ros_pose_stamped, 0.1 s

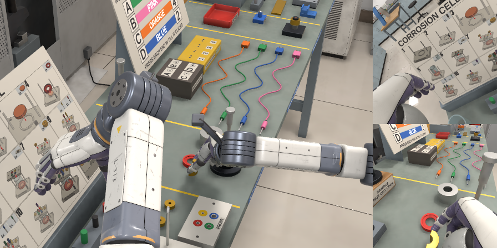R 495 -529 52, 57 -6 -82, -10 -100 0, 17, tips 15 23 124, 15 67 125, 6 44 67, -10 40 59, -21 40 54. L 598 -113 300, 0 0 -100, -100 0 0, 96, tips 15 12 123, 21 -106 124, 4 -106 125, -13 -107 122, -28 -104 102. Base. Camera 269 607 977, 18 -80 -57, -97 -24 3
right_pose: {position: {x: 0.4955, y: -0.5290, z: 0.0521}, orientation: {x: 0.952, y: -0.046, z: 0.303, w: 0.015}}
right_gripper: {position: 0.0174}
right_thumb: {thumb_x: 0.0145, thumb_y: 0.0233, thumb_z: 0.1243}
right_index: {index_x: 0.0154, index_y: 0.0673, index_z: 0.1252}
right_middle: {middle_x: 0.0061, middle_y: 0.0441, middle_z: 0.0667}
right_ring: {ring_x: -0.0099, ring_y: 0.0401, ring_z: 0.0594}
right_little: {little_x: -0.0212, little_y: 0.0398, little_z: 0.0542}
left_pose: {position: {x: 0.5983, y: -0.1133, z: 0.3003}, orientation: {x: 0.708, y: -0.707, z: 0.000, w: 0.000}}
left_gripper: {position: 0.0960}
left_thumb: {thumb_x: 0.0150, thumb_y: 0.0120, thumb_z: 0.1231}
left_index: {index_x: 0.0211, index_y: -0.1056, index_z: 0.1242}
left_middle: {middle_x: 0.0040, middle_y: -0.1062, middle_z: 0.1253}
left_ring: {ring_x: -0.0126, ring_y: -0.1069, ring_z: 0.1215}
left_little: {little_x: -0.0281, little_y: -0.1044, little_z: 0.1022}
base: {forward: 0.0000, left: 0.0000, turn_left: 0.000}

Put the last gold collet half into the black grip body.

right_pose: {position: {x: 0.4954, y: -0.5290, z: 0.0535}, orientation: {x: 0.952, y: -0.046, z: 0.303, w: 0.016}}
right_gripper: {position: 0.0028}
right_thumb: {thumb_x: 0.0158, thumb_y: 0.0371, thumb_z: 0.1206}
right_index: {index_x: 0.0173, index_y: 0.0534, index_z: 0.1212}
right_middle: {middle_x: 0.0062, middle_y: 0.0441, middle_z: 0.0633}
right_ring: {ring_x: -0.0099, ring_y: 0.0412, ring_z: 0.0571}
right_little: {little_x: -0.0213, little_y: 0.0410, little_z: 0.0519}
left_pose: {position: {x: 0.5983, y: -0.1134, z: 0.3005}, orientation: {x: 0.708, y: -0.707, z: 0.000, w: 0.000}}
base: {forward: 0.0000, left: 0.0002, turn_left: 0.000}
